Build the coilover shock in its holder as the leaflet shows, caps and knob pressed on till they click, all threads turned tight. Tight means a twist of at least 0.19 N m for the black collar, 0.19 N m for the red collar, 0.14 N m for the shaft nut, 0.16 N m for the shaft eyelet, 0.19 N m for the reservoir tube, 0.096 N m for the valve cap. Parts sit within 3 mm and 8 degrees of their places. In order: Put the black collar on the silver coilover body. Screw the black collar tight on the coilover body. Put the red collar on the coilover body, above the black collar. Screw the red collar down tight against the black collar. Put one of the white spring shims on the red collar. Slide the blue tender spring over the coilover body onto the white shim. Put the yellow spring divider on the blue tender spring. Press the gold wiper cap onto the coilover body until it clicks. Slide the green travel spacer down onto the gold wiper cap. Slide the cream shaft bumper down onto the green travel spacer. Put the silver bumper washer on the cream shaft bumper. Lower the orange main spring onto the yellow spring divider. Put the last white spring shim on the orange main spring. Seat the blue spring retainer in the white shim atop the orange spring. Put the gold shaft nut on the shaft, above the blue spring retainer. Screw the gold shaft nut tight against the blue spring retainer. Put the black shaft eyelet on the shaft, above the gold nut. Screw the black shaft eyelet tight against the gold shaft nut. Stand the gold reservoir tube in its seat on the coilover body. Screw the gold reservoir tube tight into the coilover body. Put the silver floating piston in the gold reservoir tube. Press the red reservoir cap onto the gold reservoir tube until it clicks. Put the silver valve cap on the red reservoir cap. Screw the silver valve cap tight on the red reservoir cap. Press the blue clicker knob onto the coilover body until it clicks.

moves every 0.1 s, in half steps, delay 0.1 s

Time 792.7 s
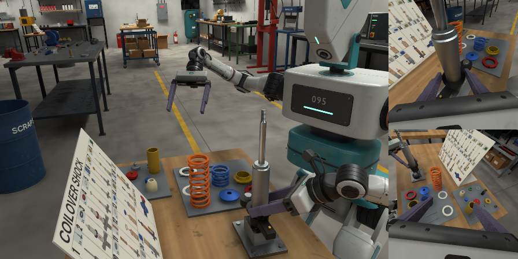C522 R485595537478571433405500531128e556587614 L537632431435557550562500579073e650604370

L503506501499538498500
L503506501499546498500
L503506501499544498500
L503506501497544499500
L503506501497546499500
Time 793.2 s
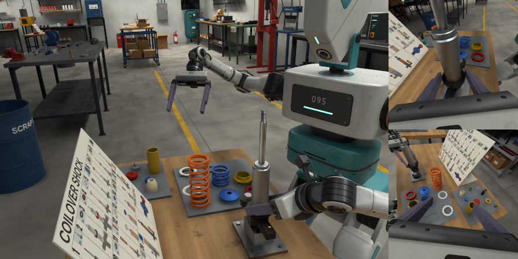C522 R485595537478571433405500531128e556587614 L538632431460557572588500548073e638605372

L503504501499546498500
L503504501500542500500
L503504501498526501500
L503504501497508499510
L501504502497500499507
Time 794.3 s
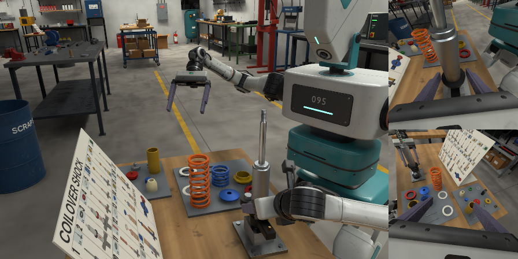C522 R485595537478571433405500531128e556587614 L538632432483558580598500521080e624605374

L501518497514500504500
L502532495526500506500
L505526497520500503500
L506508510
L493510557
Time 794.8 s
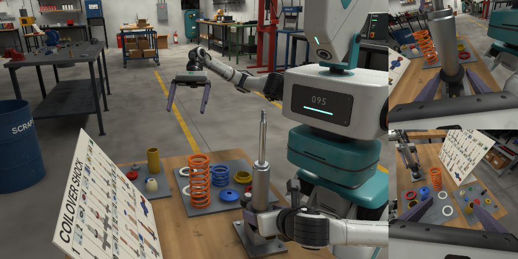C522 R485595537478571433405500531128e556587614 L539637433481547586598500522080e626611376

L484516597
L480514574500502500500
L482506517
L497492446
L517484405
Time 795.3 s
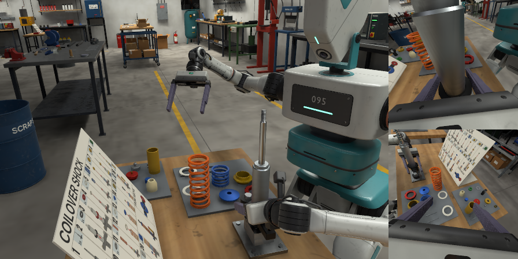C522 R485595537478571433405500531128e556587614 L536638437482547586598500521080e622613379

L523484427
L519494485
L502508556
L483516595
L480514574
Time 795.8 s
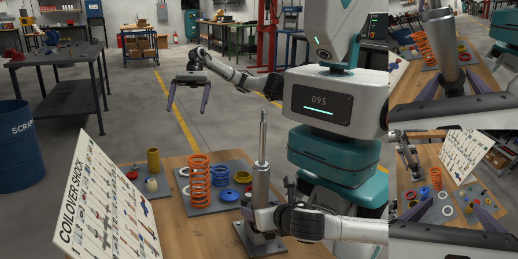C522 R485595537478571433405500531128e556587614 L536639444482547586598500521080e624613379

L482504517
L498492444
L516484403
L523486427
L519494485
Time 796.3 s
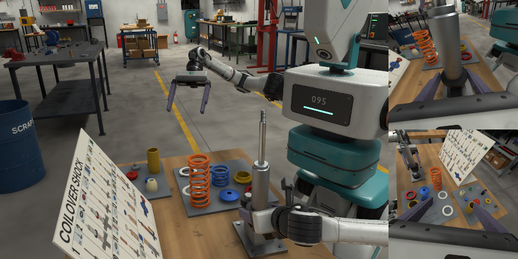C522 R485595537478571433405500531128e556587614 L538637431481547586598500521080e625611377

L501508555
L483516595e481514515
L480514574
L482504517
L497492446
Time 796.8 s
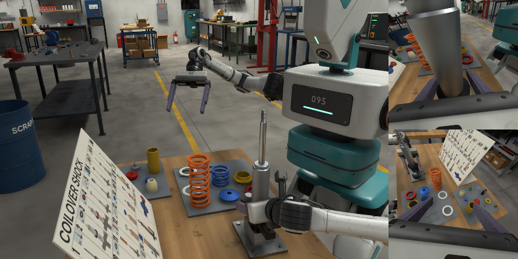C522 R485595537478571433405500531128e556587614 L535639443482547586598500520080e622613379

L516484403
L522486425
L519494485
L504508555
L484516594
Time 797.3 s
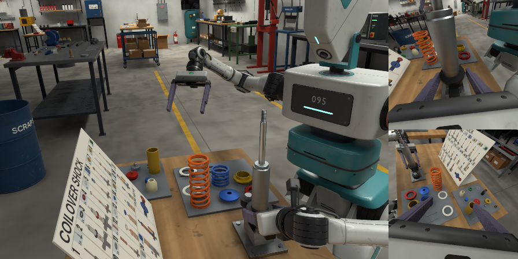C522 R485595537478571433405500531128e556587614 L538637436481547586598500521080e626611377

L479514572
L482506517
L497492446
L516484403
L522486425
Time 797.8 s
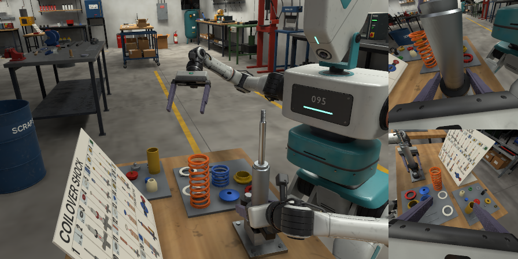C522 R485595537478570433405500531128e556587614 L537638434482547586598500521080e624611378

L519494485
L504508555
L484516594
L480514574
L482506517
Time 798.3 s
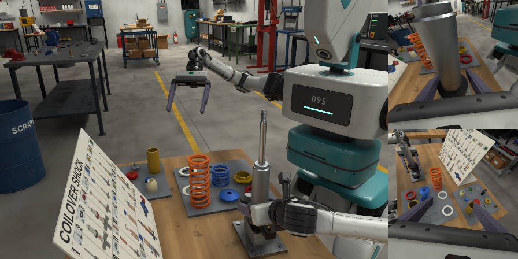C522 R485595537478571433405500531128e556587614 L536639445482547586598500521080e623613379

L496492445
L516484403
L523486427
L519494485
L503508554
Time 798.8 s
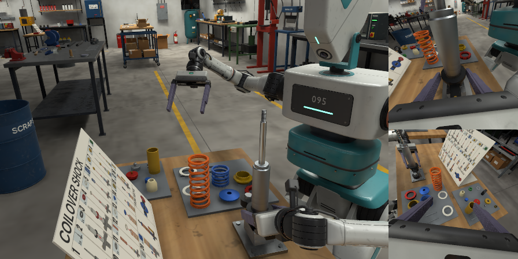C522 R485595537478571433405500531128e556587614 L539637433481547586598500521080e626611377

L484516594
L480514574
L481508527
L487502501
hold
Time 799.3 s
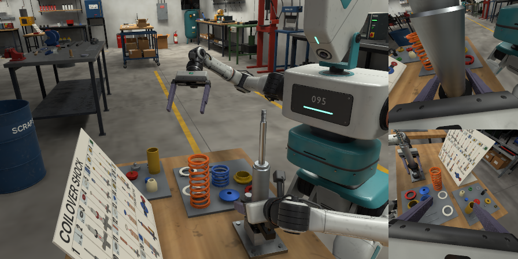C522 R485595537478571433405500531128e556587614 L534639445482547586598500521080e621613380

hold
L508492445
L521484399
L525484422
L519494485
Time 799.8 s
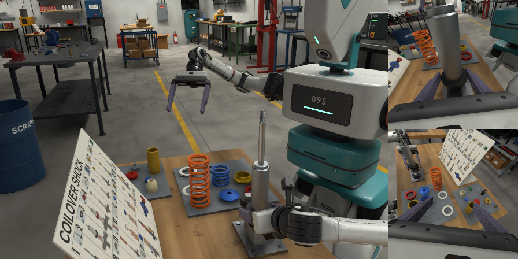C522 R485595537478571433405500531128e556587614 L538637431481547586598500521080e625611377

L501508555
L484516594
L480512574
L482504517
L497492446
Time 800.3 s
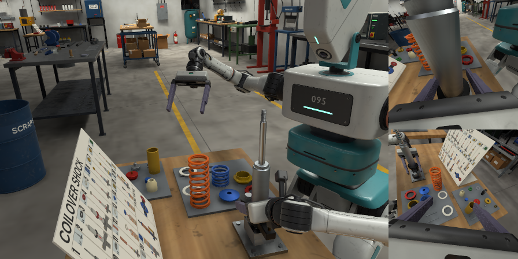C522 R485595537478571433405500531128e556587614 L535639443482547586598500520080e622614380

L517486405
L522486425
L518494483
L501508555e502506503
L484516597
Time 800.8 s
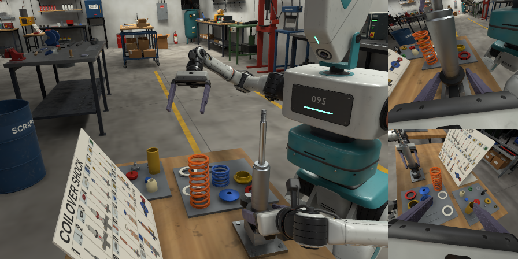C522 R485595537478571433405500531128e556587614 L537638439481547586598500521080e626611377

L480512574
L484506516
L498492444
L516484403
L522486425
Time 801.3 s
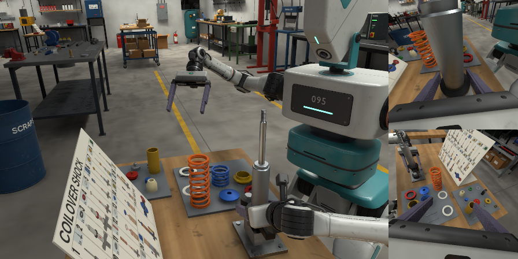C522 R485595537478571433405500531128e556587614 L537637432481547586598500521080e624611377

L519494485
L503508554
L484516594
L480514574
L482506517
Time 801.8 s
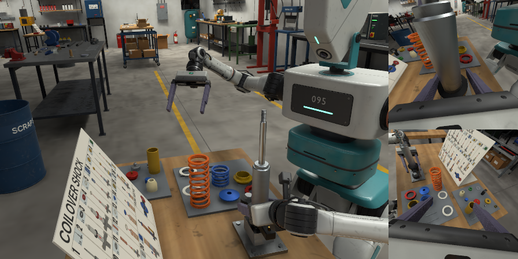C522 R485595537478570433405500531128e556587614 L536639445481547586598500521080e623613379

L497492446
L516484406
L515484437496498500500
L506490494493494499500
L501496513495484498500
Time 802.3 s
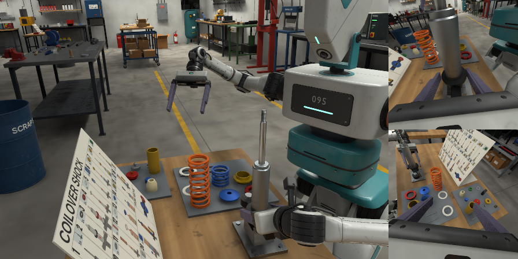C522 R485595537478571433405500531128e556587614 L537636434480549585597500523080e626610376

L498500504499470498500
L495500496500456500500
L493502495500446500500
L493500495500442500500
L493500495500446500500
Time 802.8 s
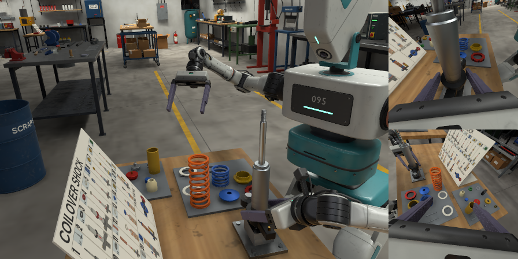C522 R485595537478570433405500531128e556587614 L536637433444551565576500565080e645609373

L495498496501456502500
L496498498501468502460
L497498499503484501460
L499500498502496499460
hold
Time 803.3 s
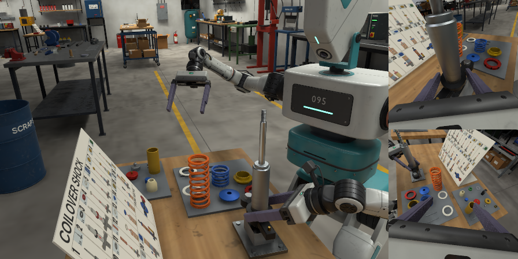C522 R485595537478571433405500531128e556587614 L535636433432550553562500579073e652607372

L500500500500500500460
L500500500500500500490
L500500500500500500490
L500500500500500500490
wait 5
L501502502499516498500
L504502502499534498500
L505502504500542500500
L505502504500542500500
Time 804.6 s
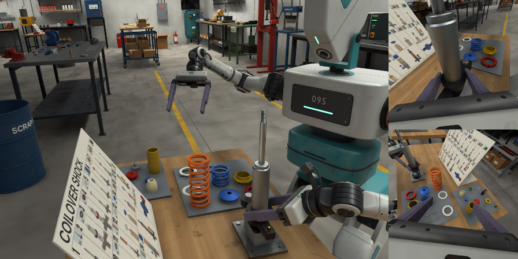C522 R485595537478571433405500531128e556587614 L536636433444550566576500565073e646608372

L505502504500542500500
L505502504498542501500
L505502504498542501500
L506502503498536501500
L503500501498522501500
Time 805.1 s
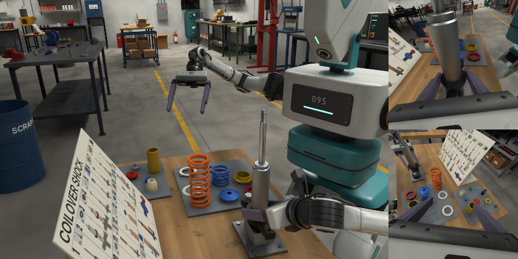C522 R485595537478571433405500531128e556587614 L537636434468550581593500537073e632610375

hold
hold
hold
L502500499500506500515
hold
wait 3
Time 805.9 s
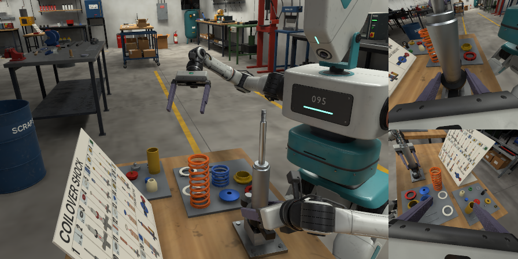C522 R485595537478571433405500531128e556587614 L537636434472550582595500532087e631610375

L501500502
hold
hold
hold
L505478488
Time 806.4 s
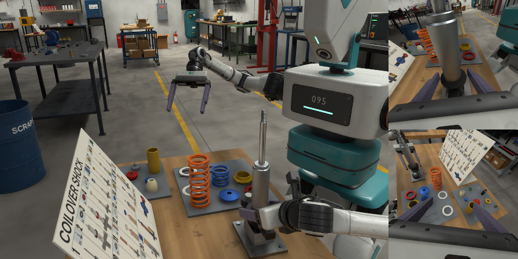C522 R485595537478571433405500531128e556587614 L537636434473550582595500531087e630610375

L509452474
L512426465498496501500
L514408464497488499500
L515388471496478498500
L516378479496468498500e546436472
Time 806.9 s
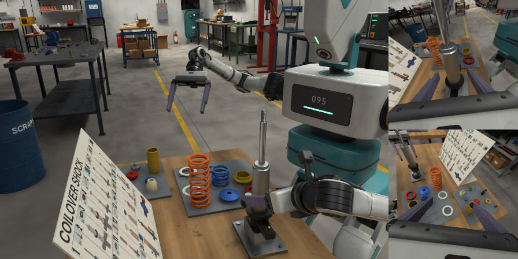C522 R485595537478571433405500531128e556587614 L540615426466552578592500540087e636600370

L515372487495464498500e550430474
L515372487495464498503
L514372485495464496500
L514374485497464495500
L516374488497466495500
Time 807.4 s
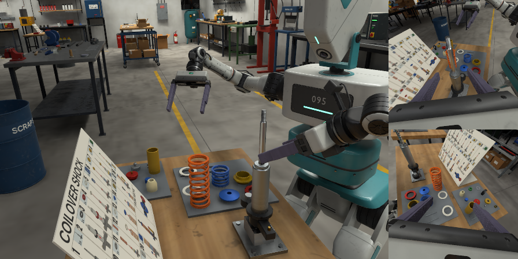C522 R485595537478570433405500531128e556587614 L545576422441558557570500572090e644580365

L516382491497470495500
L517398502498480497500
L519416517498490497500
L521440534497504495500
L522462547495518496500
